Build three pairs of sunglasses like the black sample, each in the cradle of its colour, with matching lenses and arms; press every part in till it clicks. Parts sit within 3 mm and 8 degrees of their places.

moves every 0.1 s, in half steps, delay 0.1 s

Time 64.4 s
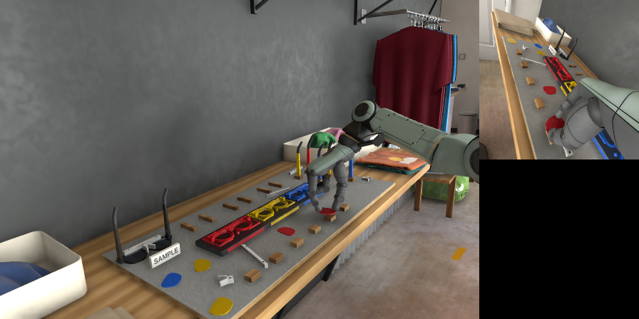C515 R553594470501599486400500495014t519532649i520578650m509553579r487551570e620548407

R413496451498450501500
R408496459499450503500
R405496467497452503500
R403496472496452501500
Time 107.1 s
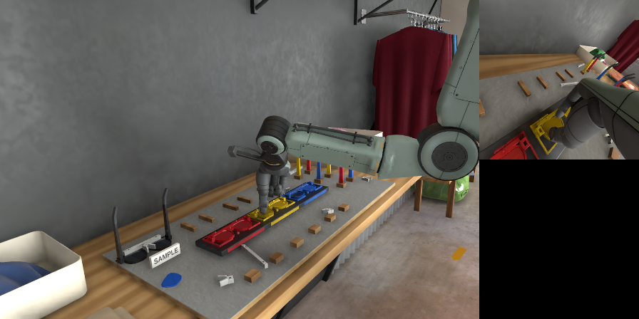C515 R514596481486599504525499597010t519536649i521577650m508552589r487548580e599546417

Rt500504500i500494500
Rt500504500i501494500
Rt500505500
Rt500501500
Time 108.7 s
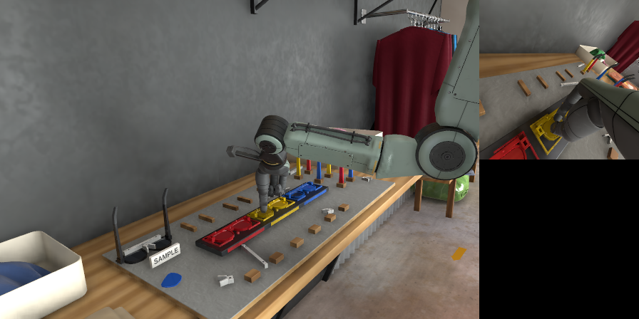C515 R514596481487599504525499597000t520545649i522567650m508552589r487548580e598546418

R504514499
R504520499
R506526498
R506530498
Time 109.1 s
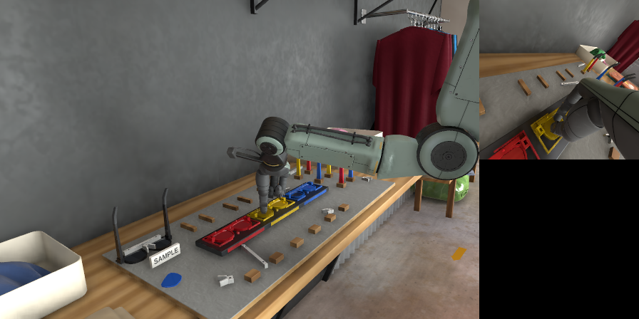C515 R514597480487599504525499597000t520545649i522567650m508552589r487548580e599546417

hold
hold
Rt499498500
hold
Rt499497500
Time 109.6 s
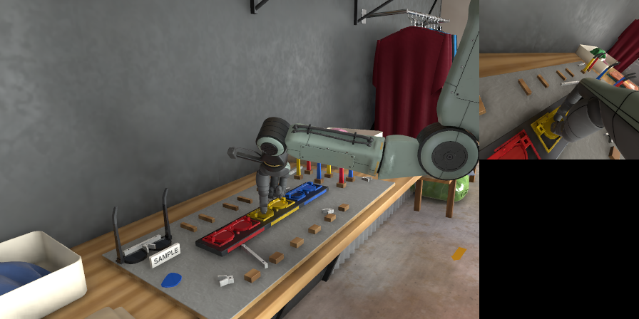C515 R514597480486599504525499597000t520546648i522567650m508552589r487548580e599546417

hold
R504526499t499495501i499504501
R502514499t499491501i499509501
R500496500t499489501i498510500
R501478502t499488501i498511500
R497462499t499496500i499504500
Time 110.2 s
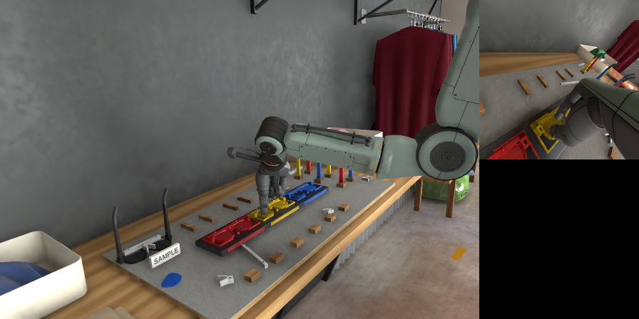C515 R514596480488599504525500597007t519537649i521574650m508552589r487548580e599546417

R489468483500496500500t501499500i500502500
R472484464500492500500t501498500i500504500
R452496440500486500500t501494500i499507500
R435502420500482500500t500494500
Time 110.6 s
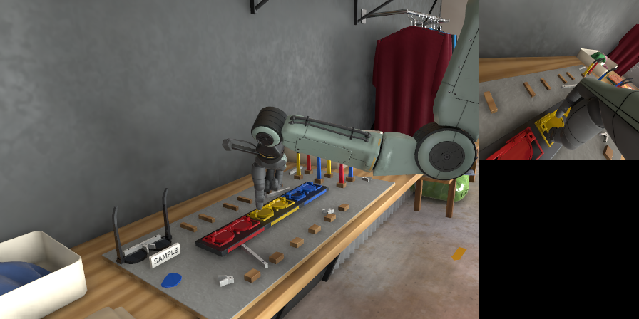C515 R510590475487599503521499598013t519534649i521579650m508552589r487548580e597546417

R428502408500480500500i499504500
R427504404498478501500
R426504403499476503500
R426504403499476503500
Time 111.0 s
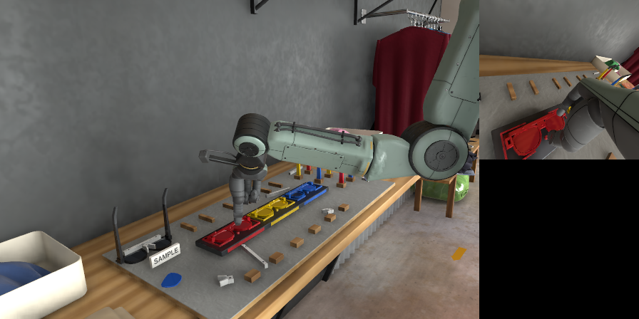C515 R495591455487599502505499600021t519529649i520584650m508552589r487548580e591544414

R426504403498478501500
R424504403498478501500
R424504403498478501500
R426504403498478501500
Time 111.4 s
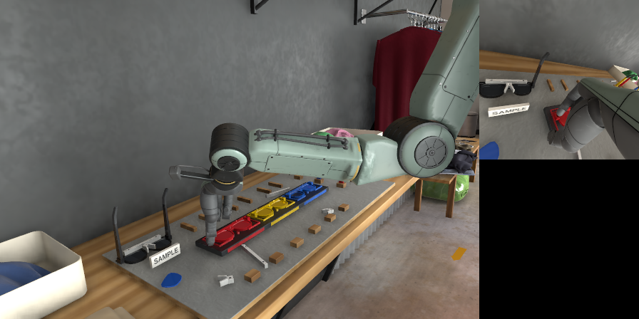C515 R478592433487599499488499599021t519529649i520584650m508552589r487548580e581541408

R431506409497478503500
R440508421497480503500
R459514446498486501500
R475516469498492501500
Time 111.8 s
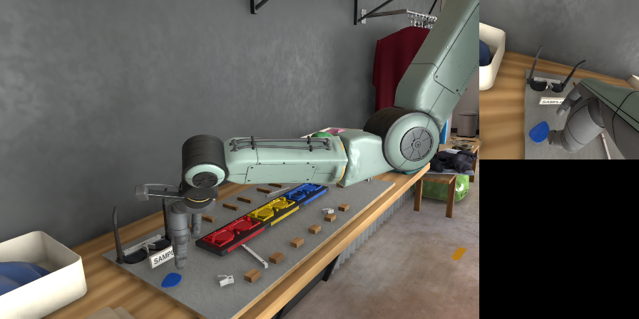C515 R464594414486599497473500596021t519529649i520584650m508552589r487548580e570535402

R488512487
hold
hold
hold
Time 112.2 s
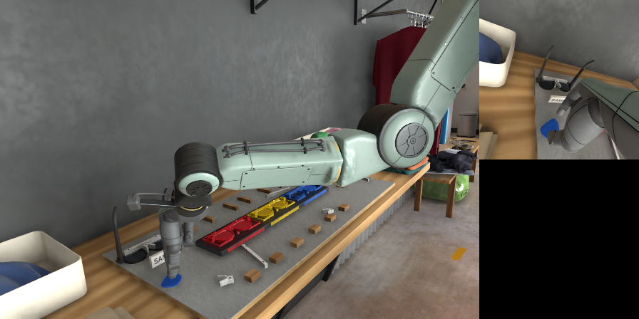C515 R461596411486599496471500596021t519529649i520584650m508552589r487548580e567533400

R500514500
R498528501
R499528503
R501520502
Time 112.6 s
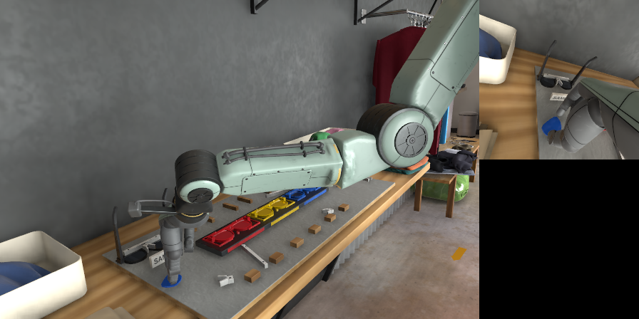C515 R461600411486599496471500596021t519529649i520584650m508552589r487548580e566533400

R503512501
hold
hold
Rt500502500i500499500
Rt500506500i500495500
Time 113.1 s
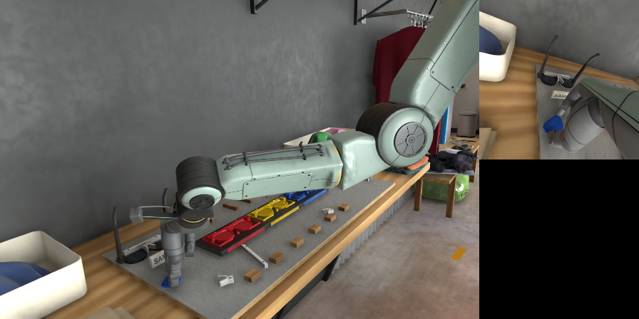C515 R461602411486599496471500596021t519529649i520584650m508552589r487548580e566533400

hold
R500502500i501495500
Rt500505500i501494500
Rt500504500
Rt500499500i501494500
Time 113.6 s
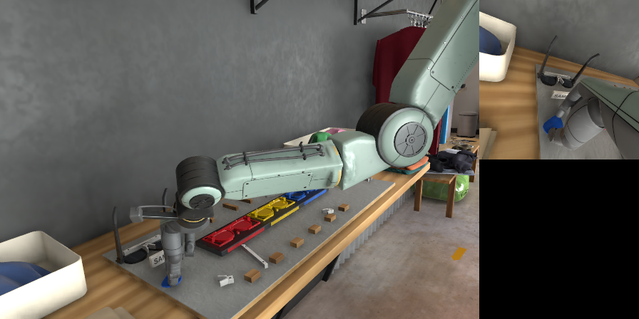C515 R461602411486599496471500596013t520533649i521579651m508552589r487548580e566533400

Rt500504499i500495499r500500499
Rt501507498i501493498m500500496r500500496
R499504498500500500500
R499502498i501493498m500500496r500500496
R500494500m500500496r500500497
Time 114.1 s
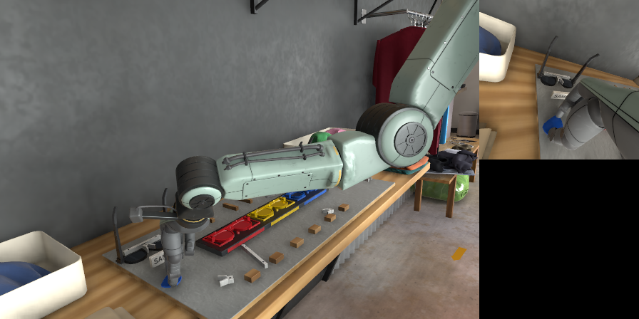C515 R461602411486599496471500596013t520533649i521578651m508553586r487548576e566533400

R500486500m500500496r500500497
R500474500t500505499i500495499m500500496r500500497
R500470500r500501498
R500478500m500500499
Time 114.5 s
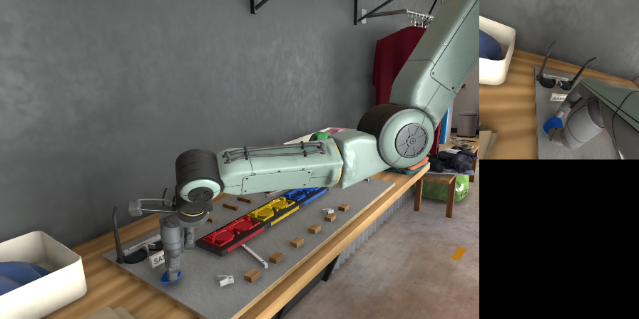C515 R461598411486599496471500596014t520533649i520578651m508553581r487549572e567533400

Rm500500501r500501500
Rr500500501
hold
R501498502
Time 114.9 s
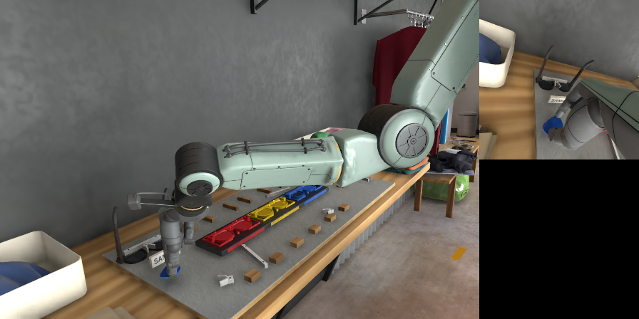C515 R461596411486599496471500596013t520533649i520578651m508553581r487549572e567533400

R508488510500502500500
R518480523500504500500
R538482547500508500500
R560490573500512500500
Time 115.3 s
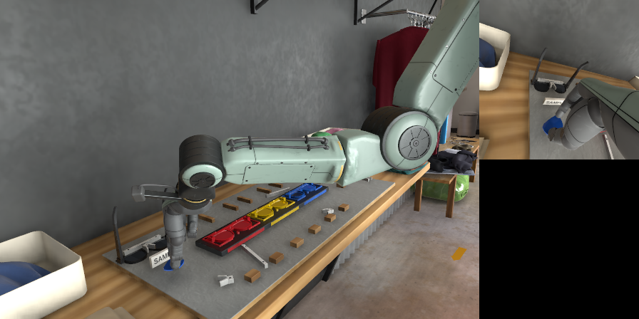C515 R464593415486599496473500596013t520533649i520578651m508553581r487549573e569534401

R573494591500514500500
R578498598500514500500
R581502599502514499500t500506498i501494498
R579502600502516499500i501493498m500500499r500501499
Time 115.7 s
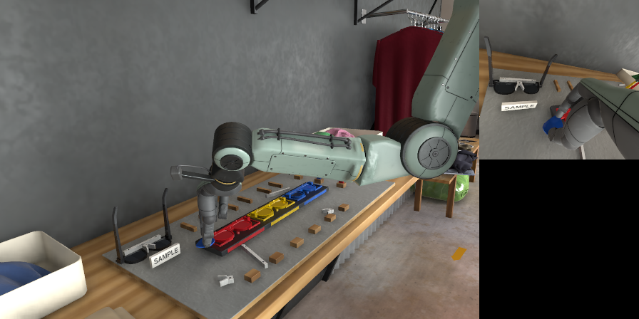C515 R480592435485599497483500599013t520533649i520578651m508553581r487549573e582541408

R578500598502516499500t500507498m500501498r500501498
R579500600502516499500r500501498
R581502599502516499500t501508499m500500498r500501498
R581502599502516499500
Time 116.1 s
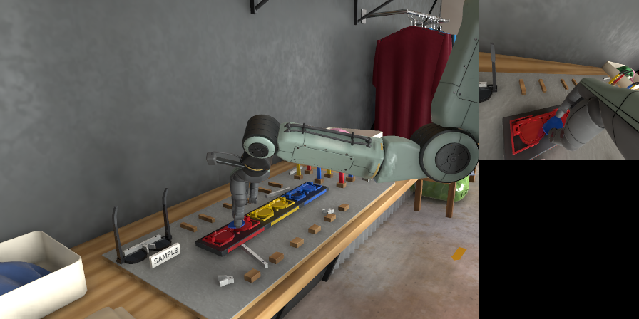C515 R498592457485599499495500600014t519533648i520578650m508554579r487550571e595545413

R578500598502514499500
R578500598502514499500
R579500600502516499500
R579500600502516499500
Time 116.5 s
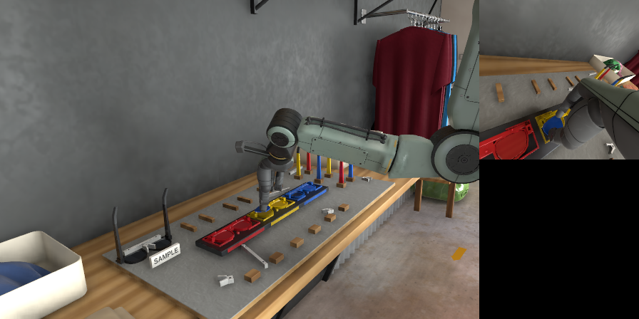C515 R515592479485599501506500600014t519533649i520578650m508553578r487551570e605547415

R579500600502516499500
R578502598502516499500
R574500593502516499500
R566500583501514497500
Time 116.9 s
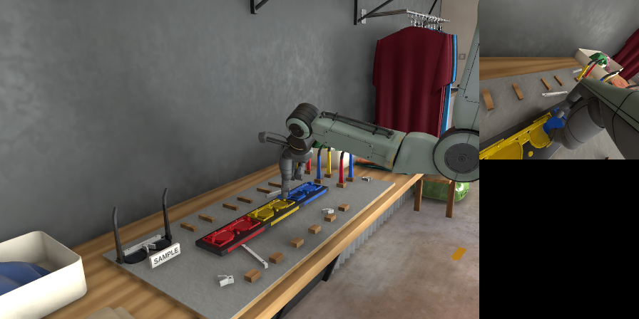C515 R533592500485599502518501598014t519533649i520578650m508553578r487551570e609547417

R546500561501510497500
R529500540504506499500
R513500521
Rt501505499i501495499
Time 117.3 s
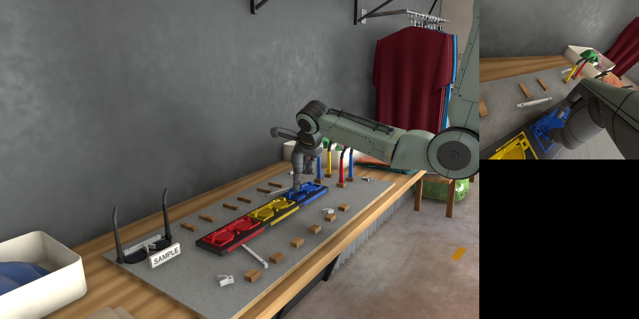C515 R542592513486599503524500597014t519533649i520578650m508553578r487551570e609547420

Rm500500502r500499501
Rt500505499r500499502
R500502500m500500503
R500510500r500499502
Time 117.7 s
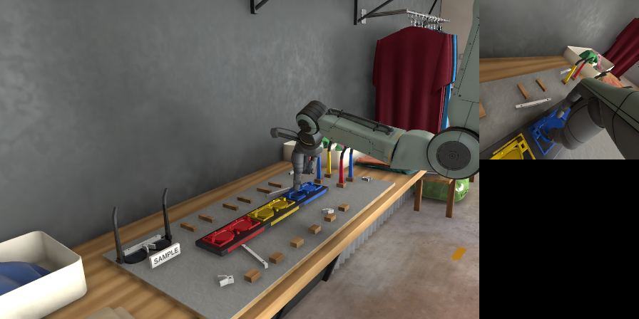C515 R542592513486599504524499597014t519533649i521578650m508553580r487550571e609547420

R498520501500498500500
R498518501
R500512500
hold
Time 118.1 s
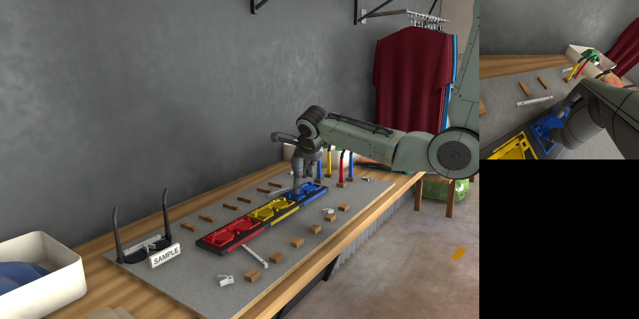C515 R542595513486599504523499597014t519533649i521578650m508553582r487549573e609547420

hold
Rt500503499i500497499m500500502r500500502
Rt500500499i499501500m500499504r500499505
Rt500498500i499503500m500499505r500499506
Rm500499504r500500505
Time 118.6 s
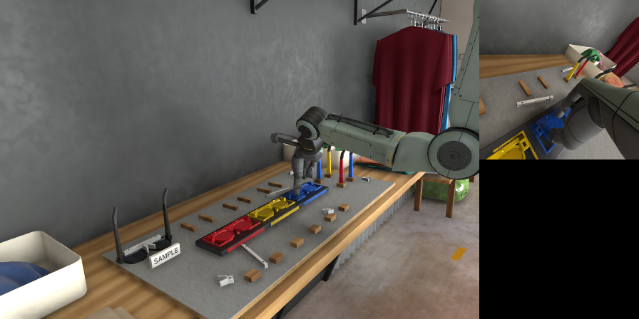C515 R542596513486599504523499597014t519533649i520579650m508552584r487549575e609547420

Rm499500503
Rt500502500i500497500m499501503r500500501
Rt501506500i501494500
Rt500506500i501494500
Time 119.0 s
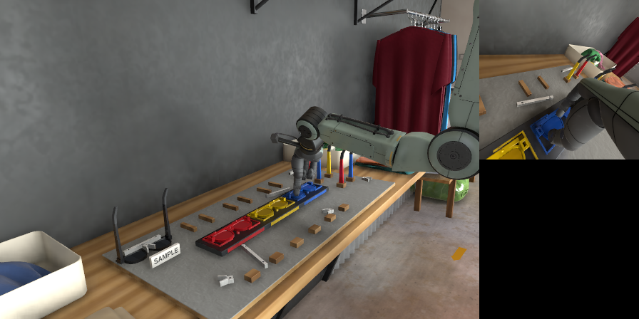C515 R542596513486599504523499597016t519532649i520581650m508552588r487549580e609547420

Rt500505500i501494500
Rt500505500i501494500
Rt500505500i500494500
Rt500505500i500494500
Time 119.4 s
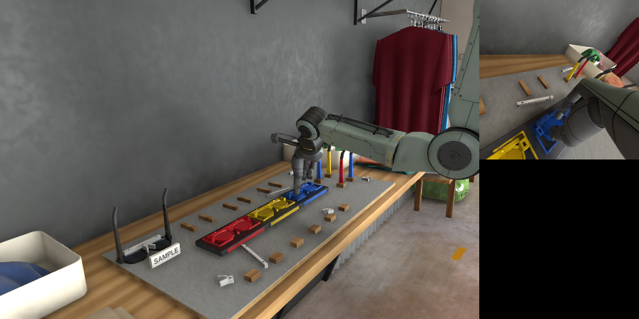C515 R542596513486599504523499597005t520539649i521573651m508552589r487548580e609547420

Rt500505500
Rt500504499i501495499m500500499r500500499
Rt500502500i500499500m501500500r500499500
Ri500501500r500500501
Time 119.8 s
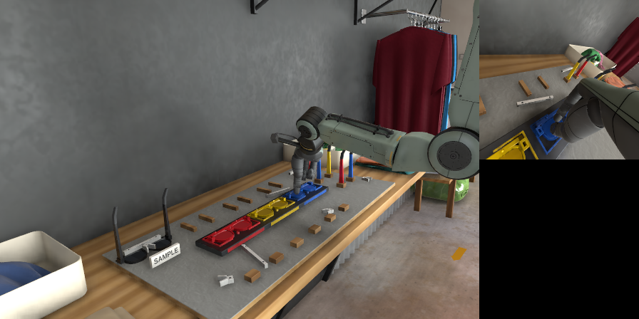C515 R542596513486599504523499597000t520544649i522567651m508552589r487548580e609547420

Rm500500501r500500501
hold
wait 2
R500500500499500498500
hold
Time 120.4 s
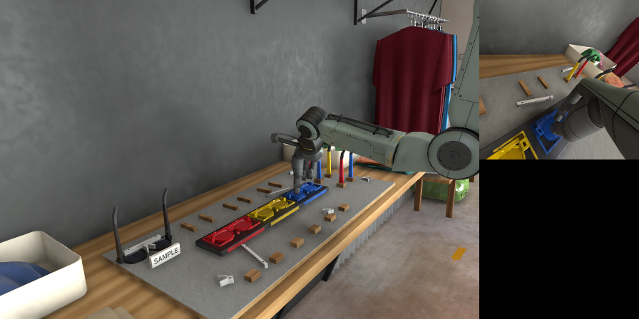C515 R542596513486599504523499597000t520545649i522568650m508552590r487548580e609547420

hold
R500502500499500498500
R499506498
R499510498
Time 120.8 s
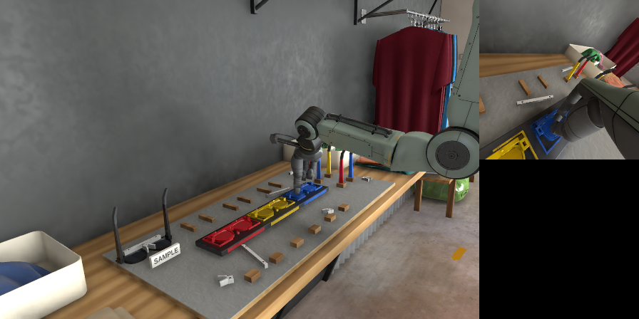C515 R542596513487599503523499597000t520545649i522568650m508552590r487548580e608547420

R501514497
R503522497
R503528497t500499500
R503532497
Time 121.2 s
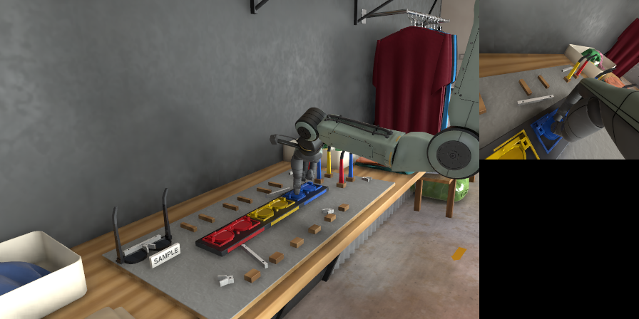C515 R542596513487599504523499597000t519546649i522568651m508552590r487548580e608547420

hold
R505532496i500499500
hold
hold
R501516497t500494500i499503499
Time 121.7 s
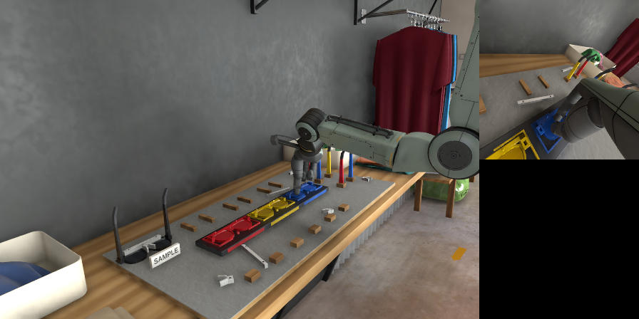C515 R542597513487599505523499597000t519546648i522567651m508552590r487548580e608547420

R502502499t501490501i499507499
R500482500t501489501i499508499
R498464501t500492501i499505500
R495468504499506498500i499503501
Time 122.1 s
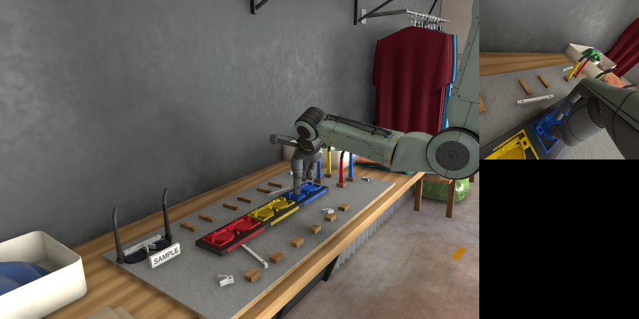C515 R542596513488599503523500597006t520538649i521573649m508553590r487548580e608547420

R489484511499516496500t499497500i499505501
R479496523498530494500t500494500i499508500
R470502534497544493500t500491500i499510500
R465504536495548493500t500490500i499511500
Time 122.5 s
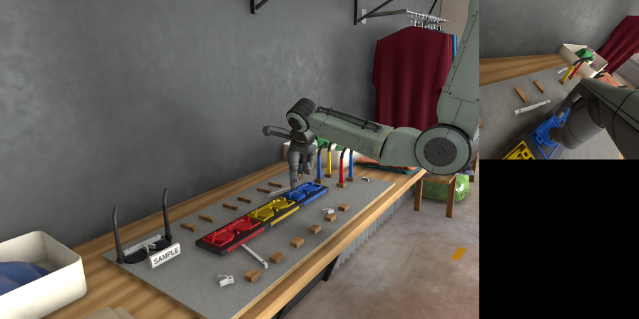C515 R540591515490599504535500594014t519533649i520579650m508553590r487548580e602545426

R466504533495548493500t500489500i499511500
R470504532494544491500t500489500i500511500
R473506528495540493500t500489500i500511500
R476510527496536495500t500489500i500510500
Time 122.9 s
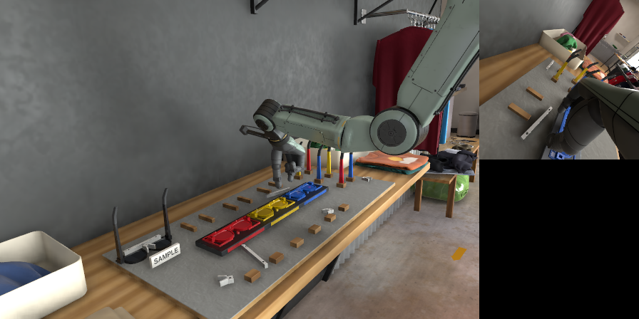C515 R533592523497600503566500575034t519520649i519593650m508553590r487548580e583537440

R482514520497528497500t500489500i500510500
R488516513497518497500t500489500i500511500
R496512506497510499500t500489500i500511500
R499504503t500489500i500511500
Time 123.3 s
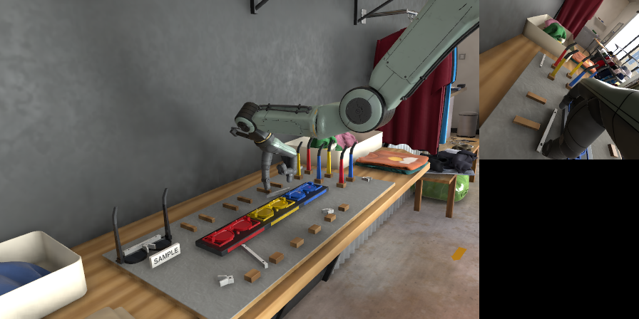C515 R529595527501600500581499559055t519506649i519607650m508553590r487548580e571527450

Rt500489499i500510499
Rt500489498i500509498
Rt500492499
Ri500504499
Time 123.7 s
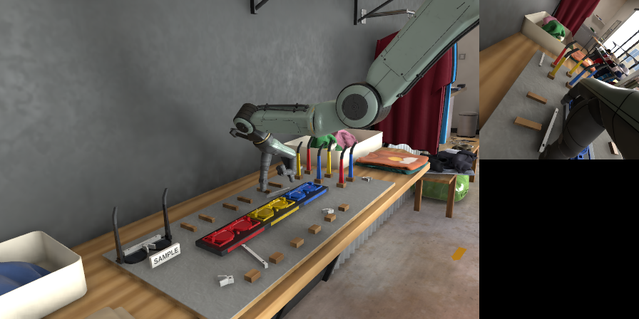C515 R529596527500600500582500557076t519492648i519621649m508553590r487548580e571526451

hold
hold
hold
hold
R500514500t500503501i500496501
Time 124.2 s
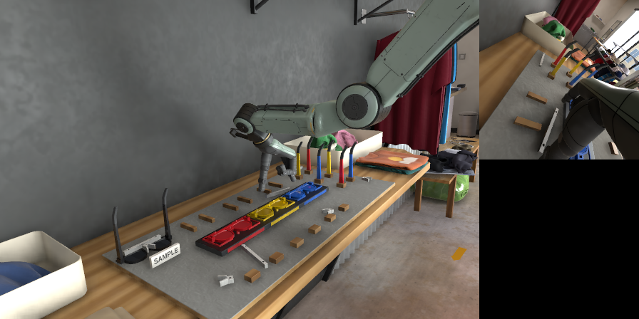C515 R529596527500600500582500557082t519487647i519625648m508553590r487548580e571526451

R499530503t500501500i500499500
R499530503t500499500i500501500
R500524500
hold
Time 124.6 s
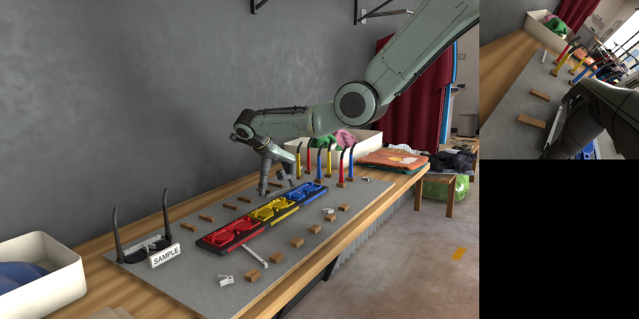C515 R529601528500600500582500557081t519488648i519624649m508553590r487548580e569524452

R500502500
R500500500
hold
Rt500506501i500499500
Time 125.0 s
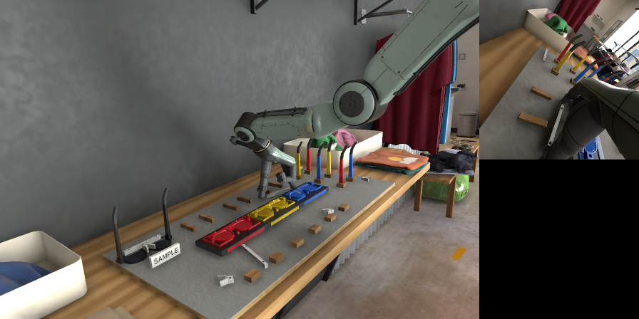C515 R529602528500600500582500557083t519487647i519625648m508553590r487548580e569524452

Rt500509501i500496501
Rt500508501i500494501
Rt500506500i500492501
Rt500505500i500493500
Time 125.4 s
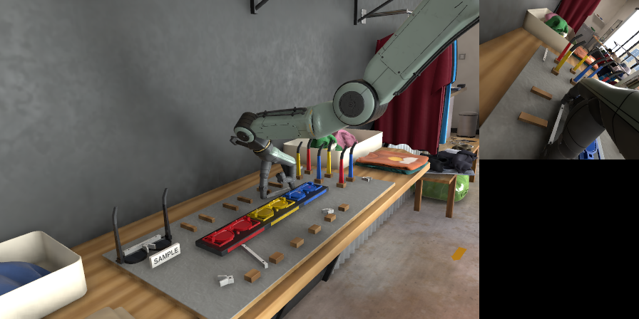C515 R528602528500600500582500558071t519496649i519619650m508553590r487548580e569524452

Rt500501500i500499500
Rt500505501i500495501m500500499r500500499
Rt500511502i500489503m500499496r500500496
R500498500t501514502i501486503
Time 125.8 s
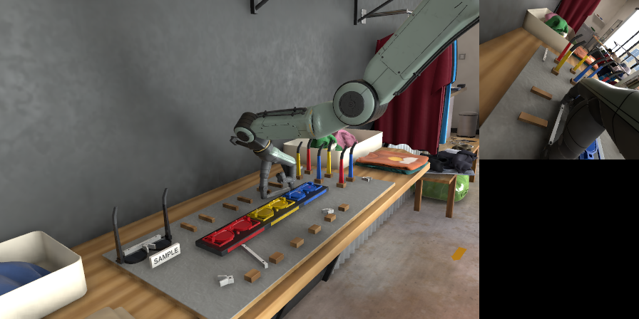C515 R529602528500600500582500558069t519497648i519616650m508553589r487548580e569524452

R500492500i501487502m500500496r500500496
R500482500t500514501i501486501m500500496r500500496
R500472500m500500496
R500468500m500500496r500500497
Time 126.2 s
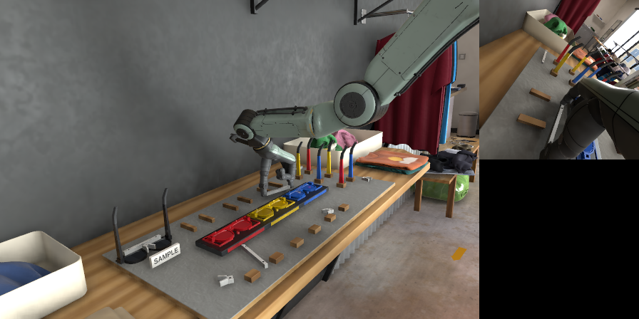C515 R528599528500600500582500557067t520498649i520615650m508552584r487548574e570525452

R502478499i500487502m500500496r500501497
hold
Rm500500496r500501497
R498500501
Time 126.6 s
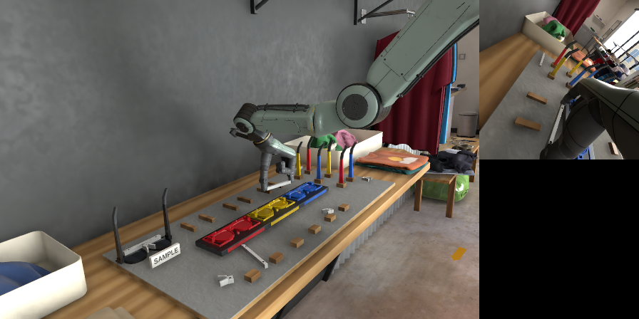C515 R529596528500600500582500557067t519498649i519616650m508552579r487549571e571526451

hold
Rm500502499r500502498
R502492499
R507478497
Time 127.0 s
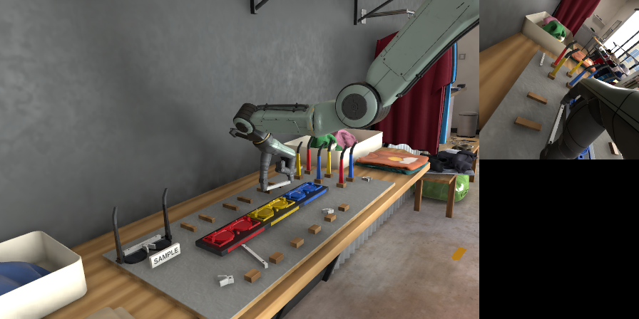C515 R529596528500600500582500558068t519498649i519616650m508553576r487551568e570526451

R523472488
R549476476
R567482469500502500500
R585492459
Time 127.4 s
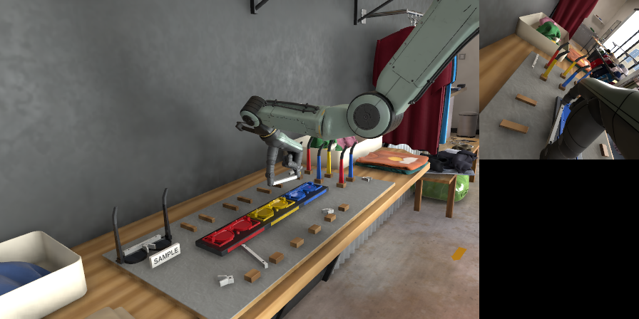C515 R536590524500600500582500557068t519498649i519616650m508554576r487552567e576531447

R600502453
R608510448
R610512447
R597518452499502498500
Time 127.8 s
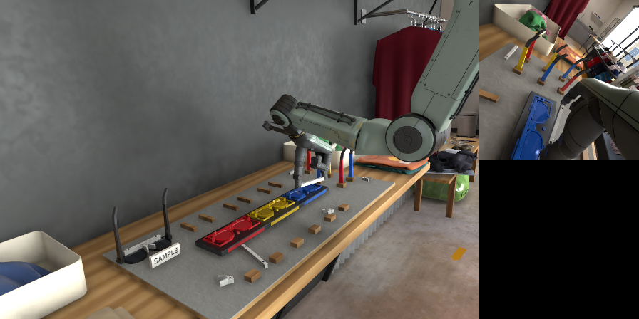C515 R557590514499600500582500557068t519498649i519616650m508554576r487552567e593542435

R576526463
R546538479
R518546491
R504540499
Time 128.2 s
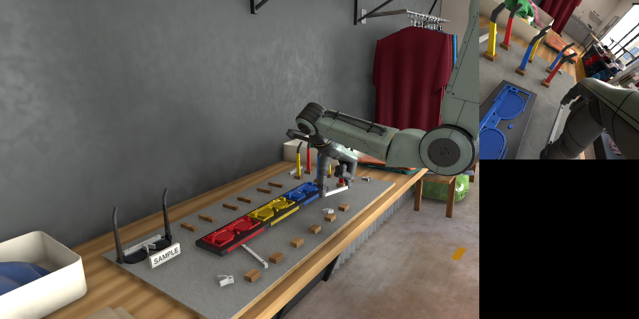C515 R571597507500600500583500556068t519498649i519616650m508554576r487552567e606546424

R500528500
R500514500
hold
hold
